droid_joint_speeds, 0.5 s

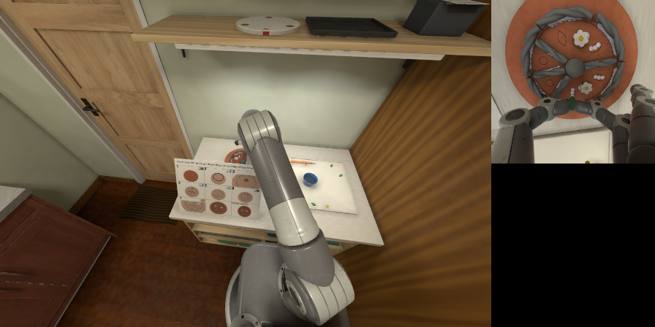R joints -31 56 -21 79 7 55 1, 694 192 907, 5 -2 -100, 98 -20 5, 5, tips 0 -17 158, 30 108 170, 0 12 160, -30 107 170. Torso joints 838. Base. Camera 16 165 1702, 63 6 -77, 10 -100 0

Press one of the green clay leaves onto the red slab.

[0.00, 0.01, 0.01, -0.02, 0.01, 0.01, 0.01, 1.00, 0.000, 0.000, 0.000, 0.000, 0.000, 0.000, 0.000, 0.000, 0.000, 0.000, 0.000, 0.000, 0.000, 0.000, 0.000, 0.000]
